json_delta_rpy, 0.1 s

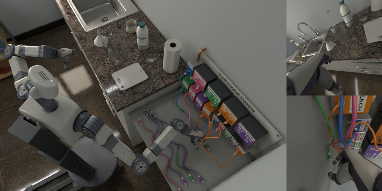R 332 -775 44, -51 -57 -64, 75 -67 0, 16, tips 15 25 124, 15 68 125, 6 43 74, -10 40 66, -21 39 59. L 402 198 272, 0 0 -100, -100 0 0, 96, tips 15 12 123, 21 -106 124, 4 -106 125, -13 -107 122, -28 -104 102. Base. Camera -152 -688 1375, 42 26 -87, 47 -88 -4

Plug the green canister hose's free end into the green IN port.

{"right": {"position": {"x": 6.6, "y": -4.8, "z": -0.9}}}
